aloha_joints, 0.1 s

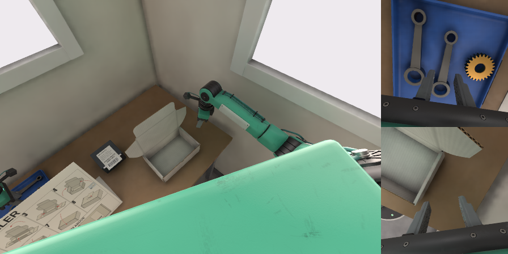R joints 25 29 -33 96 43 -92 -33, 570 -221 967, 8 16 -98, 91 -42 0, 51. L joints 30 59 -54 55 77 -59 -69, 499 662 847, 0 0 -100, -86 -52 0, 35. Torso joints 876. Base. Camera 121 -21 1654, 52 -18 -84, -32 -95 0
[0.518, 1.029, -0.941, 0.957, 1.345, -1.031, -1.204, 0.32, 0.428, 0.514, -0.571, 1.668, 0.752, -1.601, -0.579, 0.46, 0.876, 0.000, 0.000, 0.000]

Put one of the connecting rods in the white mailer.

[0.516, 0.980, -0.939, 0.881, 1.339, -1.003, -1.241, 0.32, 0.426, 0.515, -0.570, 1.670, 0.752, -1.601, -0.579, 0.46, 0.876, 0.000, 0.000, 0.000]
